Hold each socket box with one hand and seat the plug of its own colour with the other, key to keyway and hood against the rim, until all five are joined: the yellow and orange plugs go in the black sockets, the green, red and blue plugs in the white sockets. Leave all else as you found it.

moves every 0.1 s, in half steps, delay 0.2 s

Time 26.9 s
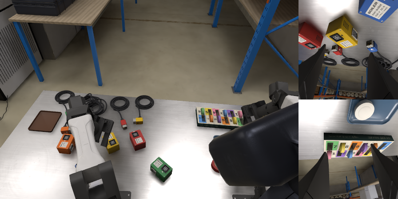C543 R620677393480588543404493472075 L453676371516588545404504526075

hold
R496502501499492496500 L502496501498496499500
R490504505497480489500 L502492499494490500500
R483506509498466480500 L504486501491484502500
R475504513497454476500 L505480504491480503500
R470502516498446472500 L509478505491476503500
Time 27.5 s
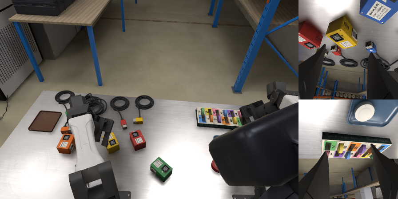C543 R618677394481589540408498461075 L454675371514589543402505520075

R470502518498444470500 L509482505491472503500
R470504516500444471500 L508486509494472505500
R472504517500446473500 L509490513496472505500
R472504517498444472500 L510498516498472506500
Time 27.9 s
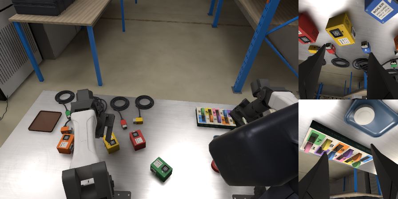C543 R612678397484593534430513430075 L456672372505592540400504503075

R471502519498444470500 L509510517498472506500
R472502517500444471500 L509518519501472504500
R474502517500444473500 L511526520501472504500
R474502517498444472500 L511534520501472504500
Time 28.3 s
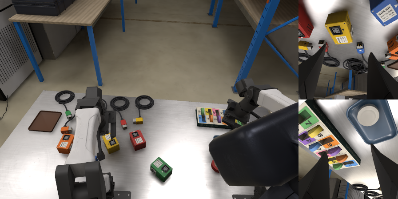C543 R606679400489595529464523410075 L458673375495592539401501484075

R471502519498442472500 L511540520503472505500
R471502519498442472500 L513546520507472506500
R472502517498444472500 L515548521507472506500
R474502517497448474500 L513548519507476504500
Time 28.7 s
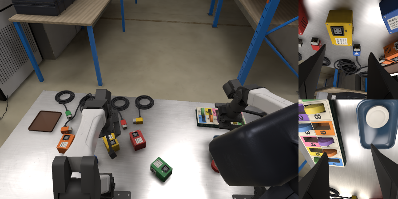C543 R601680404495597525505526403075 L461680378485591539406499465075

R475502515497452476500 L511544514507478504500
R480502513498460480500 L510538509507482504500
R483502507498468485500 L508530509506486502500
R490502505498480491500 L505522506504492501500
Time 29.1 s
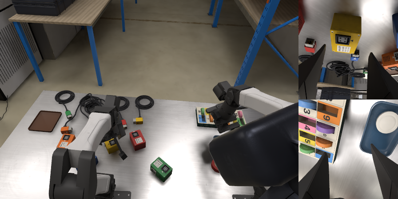C543 R596681406502597524538521410075 L463687381477588541412500452075

R495500503498490493500
L500508500
hold
hold
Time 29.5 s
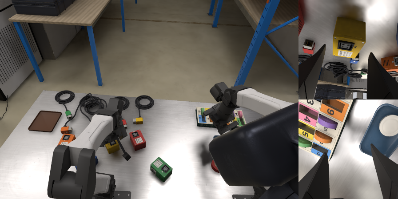C543 R595681407503597523546520413075 L464689382476588542414501449075

L498514501
L495528503498500499500
L494540505
L496544507
L496540507
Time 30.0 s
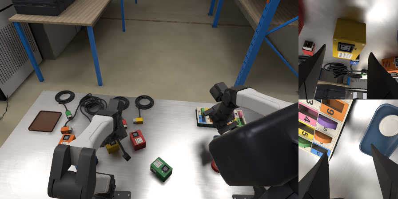C543 R595681407503597523545520413075 L463692382476588541414501449075

L496534505501502498500
L497528503
L498524501
hold
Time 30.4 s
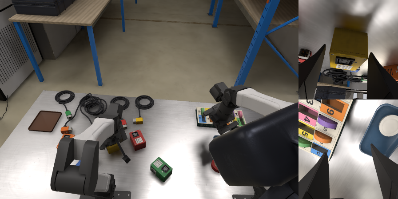C543 R595681407503597523546520413075 L463699384477588542414501449075

L500512500
L500508500498500499460
L501508498498500499460
L501506498500500500460
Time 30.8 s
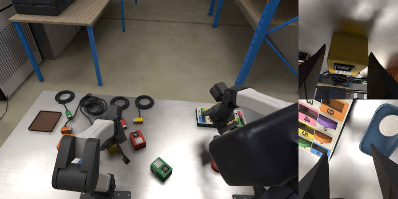C543 R595681407503597523546520413075 L462700384476588542414501449075

L501506498500500500460
L499506498498500499490
L499506498498500499490
L501506498500500500490
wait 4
L506480508502504499500
L515454519504508499500
R499500502 L530432532506514500500
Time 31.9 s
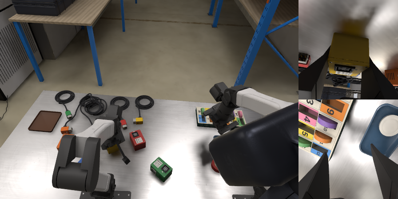C543 R595681407503597523546520413075 L463701384477588542414501450055

L546422547507522498500
L563424554507528498500
L573434555504532499500
L586446549502534499500
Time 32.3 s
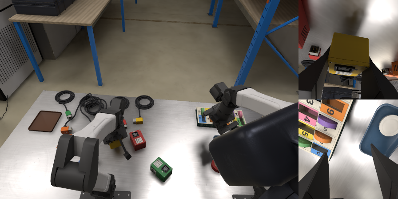C543 R595681407503597523546520413075 L469690388482588544409502459055

L593454547502536499500
L603464541502536499500
L607474538504536499500
L614486536505536497500
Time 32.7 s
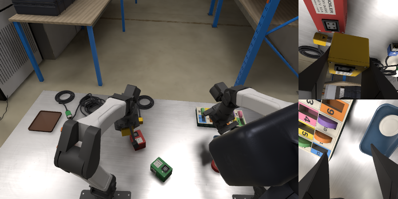C543 R595681407503597523546520413075 L485681397492588548402502480055

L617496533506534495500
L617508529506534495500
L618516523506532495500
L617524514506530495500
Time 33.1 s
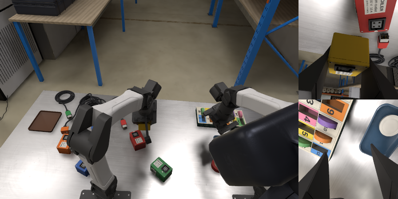C543 R595681407503597523546520413075 L506681401503588548400502503055

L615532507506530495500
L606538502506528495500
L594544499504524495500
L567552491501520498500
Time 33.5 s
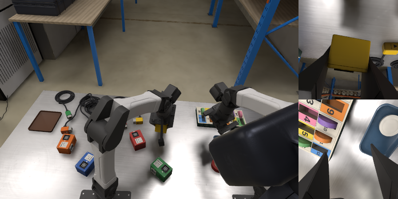C543 R595681407503597523546520413075 L526688402513587547402503522055

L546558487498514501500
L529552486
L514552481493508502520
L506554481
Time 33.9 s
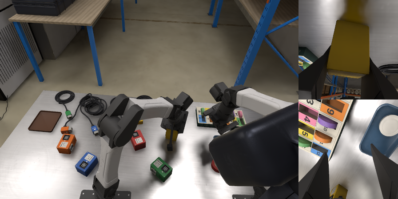C543 R595681407503597523546520413075 L537694402519585549405503531055

hold
hold
hold
hold
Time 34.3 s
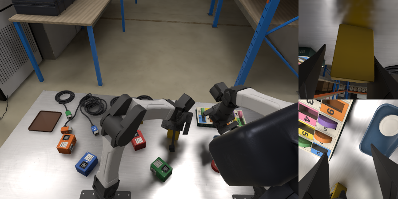C543 R595681407503597523546520413075 L538698402520586548405504532075

L500498494498502499500
L499476504499502498500
L499468504499502498500
L502464507
L503464509
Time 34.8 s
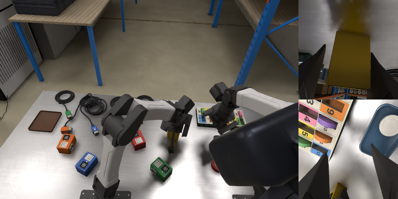C543 R595681407503597523546520413075 L537697401519587546406503533075

L503466509
hold
L503478505
L503480505503502497460
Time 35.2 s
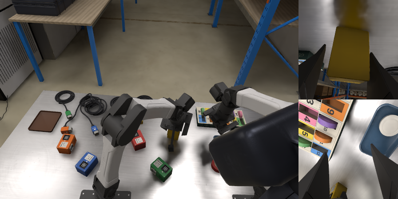C543 R595681407503597523546520413075 L537695402519587546405503532075

L503480505503502497460
L503480505501500496460
L503480503501500496490
L503480505504500495490
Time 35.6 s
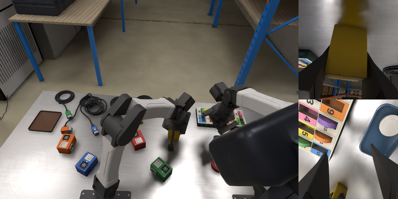C543 R595681407503597523546520413075 L537695402519587547406503533057

L505480506504500495490
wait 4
L505460506504504495500
L505438506504508495500
L501418502504514493500
L497406497506522493500
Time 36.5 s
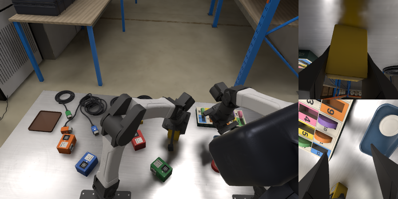C543 R595681407503597523546520413075 L536693401519587545406502534058

L489414488506530493500
L485428481504536495500
L483450480504538495500
L485472481504540495500
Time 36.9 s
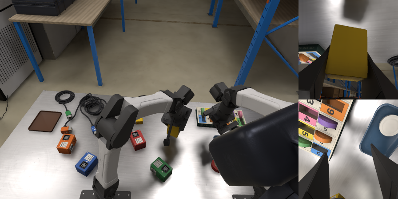C543 R595681407503597523546520413075 L534682398526588541413503549058

L489494482504540495500
L492510485506540493500
L495524488507538492500
L497534491509536492500
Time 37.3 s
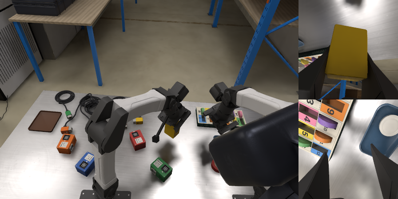C543 R595681407503597523546520413075 L531681394536588531429503571058

L501540496507528492500
L502542499506520493500
L503532503506512493500
L505524504504508495518
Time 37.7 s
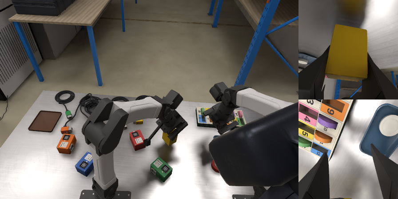C543 R595681407503597523546520413075 L529691390542587523446504584058

L505514506
L505508506501502496500
hold
hold
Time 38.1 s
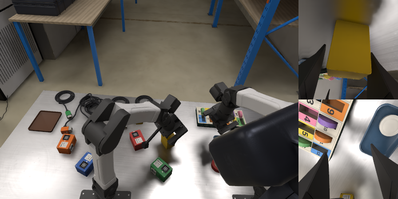C543 R595681407503597523546520413075 L530694391546586524450503586075

hold
R482502499494498507500 L494486498500502500500
R461504492489498517500 L492460500501502498500
R441504489486498527500 L485436500
R429502485482496532500 L485422508504502499500
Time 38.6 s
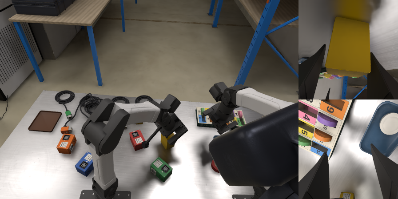C543 R592681406498598521545519413075 L529692390545586523450503587075

R422498481479496535500 L477424520507504506500
R421496478477496535500 L465438533506504514500
R420494476475496534500 L451448544504508520500
R421494476475496534500 L447460551501510525500
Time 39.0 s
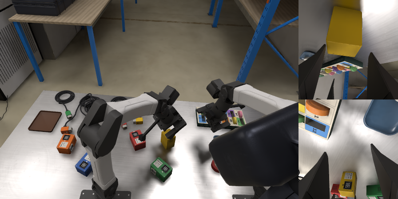C543 R578681403475596509543519412075 L524680393541588524452499588075

R421494476475496534500 L442478554498512529500
R421494476474496532500 L438490553494514527500
R419492478474496532500 L434500553492516527500
R419492478474496532500 L433506555492516527466
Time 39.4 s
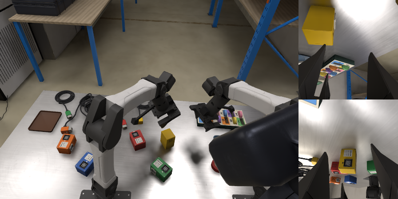C543 R563680399453588493542515410075 L514674403528594521461492592075

R418492480474496532500 L435518551490516526500
R417494484474496532500 L433530549488516526500
R419494486472496531500 L432542546487518523500
R423494485472494531500 L433550543485518521500
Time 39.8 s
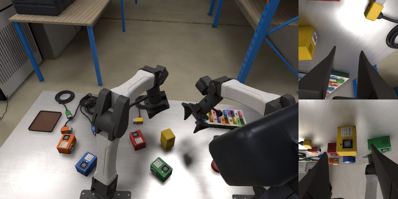C543 R548678396436574478542509410075 L502677413514598513473491596041

R429494487475494528500 L439550538484516518500
R437496487478494525500 L447548532485512514500
R450496491482496518500 L458538523488510511500
R464498495488498513500 L468530516491508508500
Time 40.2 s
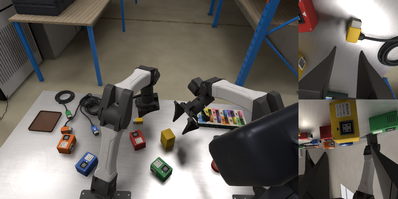C543 R535677393425556464544502410075 L491686421504600503484498599041

R475498499493498508500 L481518509
hold
L491506502
hold
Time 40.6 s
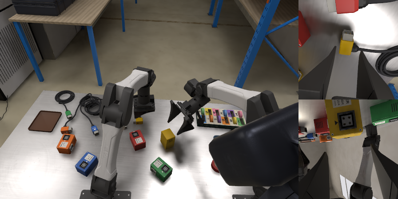C543 R531677392423550461545499411075 L488689423502600500488500599041

R492504500 L494510500
R489514495498502499500 L494522498496498505500
R484526489499502498500 L495540496
R482536482499504498500 L495552496494496505500
R480536482499504498500 L495556494
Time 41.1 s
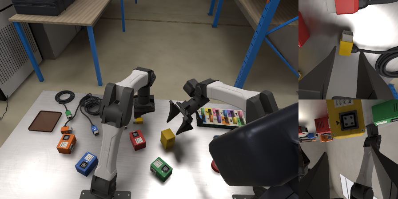C543 R530679391423550461544499410075 L488691422501600500487500599041

R481528486501504498500 L497550497496498505500
R484516491 L497542497496498505500
R488512492502502501500 L498534499
R492508493 L499528498497498503500
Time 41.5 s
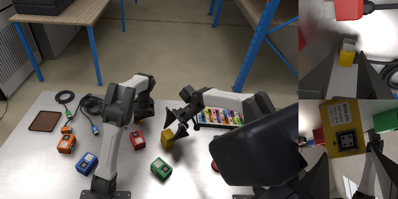C543 R526686389422550462542497409075 L488699422500600498486502599041

R495504496502502499500
hold
L499514498
hold
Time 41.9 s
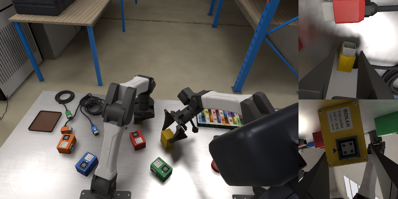C543 R525688388422550463541496409075 L488701422500600497485503599041

hold
L501514502
R499496498502500501460 L503512505499502502460
R499496498502500501460 L504510507
R499496498502500501460
R499496498502500499490
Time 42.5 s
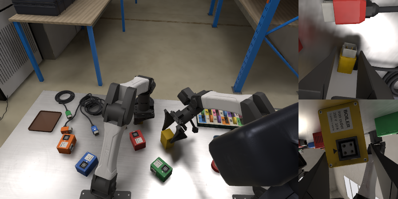C543 R525688388422550463541496409056 L488701422500600497486503599027

R499496498502500499490
R499496498502500501490
hold
R499496498
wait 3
R498472501500502500500 L503484503502500499500
R496450505496506499500 L504462501504500495500
R498438508487514494500 L506448495505498489500
R497438510476520491500 L507436492509498484500
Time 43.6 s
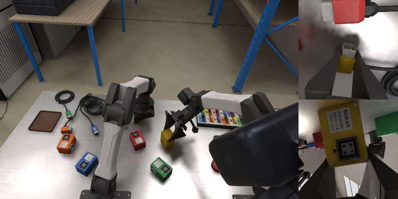C543 R526687388422550463540494409055 L487701422500600496485504599026

R496440507466526490500 L510426495515498477500
R495448509460530488500 L511428493517498472500
R497460511455532484500 L510436486516498467500
R496468513451534483500 L511440483517498465500
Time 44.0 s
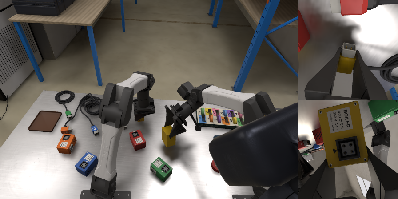C543 R526678389421551464525474407055 L489691421511599502485500599026

R493476517449536483500 L513440483519498466500
R492480519449536483500 L514440488521498465500
R492482527450536485500 L514440489521496465500
R492486535452536486500 L513440491521494465500
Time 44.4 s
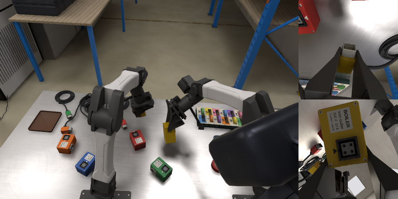C543 R525674391420550467498444417055 L492681417532594511482495598026

R489494543454536486500 L514440496523494465500
R487500550456538487500 L513444500525494466500
R488508555457540485500 L514448508525494466500
R490512560457540485500 L518452516525494466500
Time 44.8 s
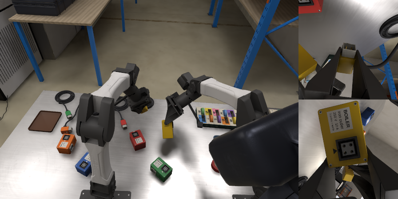C543 R523673398418550472473423441055 L494671415551583523477488596026

R490516560458540487500 L524458524525494466500
R492518560458540487500 L531466530524496468500
R494520557458542487500 L542476535523500471500
R492518556457542489500 L554486537523502471500
